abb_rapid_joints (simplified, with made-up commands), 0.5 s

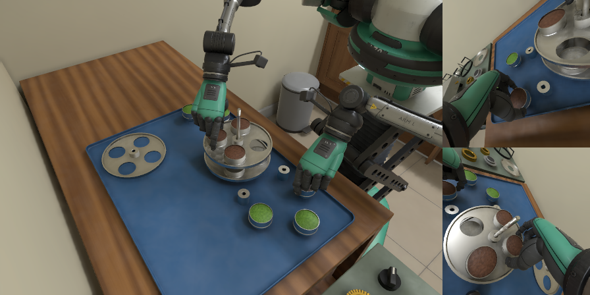R joints 100 37 -97 91 89 -48 5, 574 -41 918, -1 -1 -100, 64 77 -2, 40, tips 15 9 124, 15 85 126, 6 44 67, -10 41 58, -21 40 53. L joints 79 55 -88 132 36 -92 97, 436 155 860, -1 0 -100, -94 -34 1, 31, tips 15 -14 124, 15 -76 125, 6 -43 72, -10 -40 64, -21 -39 58. Torso joints 227. Camera 814 461 1410, -32 -64 -69, -89 45 -1
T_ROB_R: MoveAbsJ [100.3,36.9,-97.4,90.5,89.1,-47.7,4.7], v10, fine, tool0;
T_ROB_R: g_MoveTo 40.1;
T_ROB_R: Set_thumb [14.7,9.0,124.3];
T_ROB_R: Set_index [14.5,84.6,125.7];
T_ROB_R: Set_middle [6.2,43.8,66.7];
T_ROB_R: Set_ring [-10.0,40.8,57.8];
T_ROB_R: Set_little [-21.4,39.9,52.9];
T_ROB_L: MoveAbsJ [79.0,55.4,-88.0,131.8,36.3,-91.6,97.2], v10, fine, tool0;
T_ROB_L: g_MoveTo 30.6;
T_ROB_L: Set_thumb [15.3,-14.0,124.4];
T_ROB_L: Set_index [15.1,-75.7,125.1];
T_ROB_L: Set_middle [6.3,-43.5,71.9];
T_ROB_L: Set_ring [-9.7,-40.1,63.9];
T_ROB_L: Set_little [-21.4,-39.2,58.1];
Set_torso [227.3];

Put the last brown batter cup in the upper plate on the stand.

T_ROB_R: MoveAbsJ [100.9,36.5,-95.4,85.9,92.5,-49.9,1.9], v80, fine, tool0;
T_ROB_R: g_MoveTo 41.1;
T_ROB_R: Set_thumb [14.8,8.1,124.3];
T_ROB_R: Set_index [14.6,85.4,125.7];
T_ROB_R: Set_middle [6.2,43.5,73.6];
T_ROB_R: Set_ring [-9.9,40.3,63.2];
T_ROB_R: Set_little [-20.8,39.2,57.5];
T_ROB_L: MoveAbsJ [81.3,51.2,-85.8,130.5,39.7,-97.5,99.6], v60, fine, tool0;
T_ROB_L: g_MoveTo 15.2;
T_ROB_L: Set_thumb [16.3,-33.5,121.4];
T_ROB_L: Set_index [17.3,-58.9,122.2];
T_ROB_L: Set_middle [6.3,-43.5,66.3];
T_ROB_L: Set_ring [-9.6,-40.1,58.5];
T_ROB_L: Set_little [-20.7,-39.7,53.8];
